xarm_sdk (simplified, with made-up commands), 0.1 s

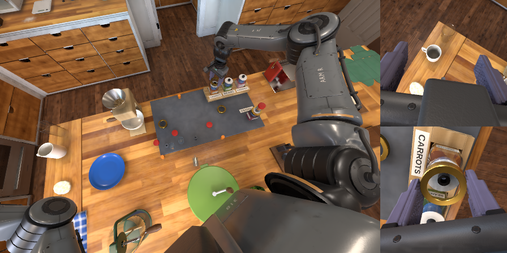R 531 -508 1058, 0 0 -100, 100 3 0, 58. L 685 472 1423, 71 0 -70, 0 -100 0, 94. Base. Head -39 69. Camera 203 -35 1691, 28 -23 -93, -63 -77 0
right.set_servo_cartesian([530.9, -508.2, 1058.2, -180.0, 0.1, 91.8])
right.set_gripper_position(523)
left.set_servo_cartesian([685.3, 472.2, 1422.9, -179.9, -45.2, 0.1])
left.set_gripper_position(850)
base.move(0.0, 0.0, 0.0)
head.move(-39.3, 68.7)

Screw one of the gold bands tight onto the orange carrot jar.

right.set_servo_cartesian([530.9, -508.2, 1042.2, -180.1, 0.2, 91.8])
right.set_gripper_position(470)
left.set_servo_cartesian([685.2, 472.2, 1422.9, -179.9, -45.2, 0.1])
base.move(0.1, 0.3, 0.0)
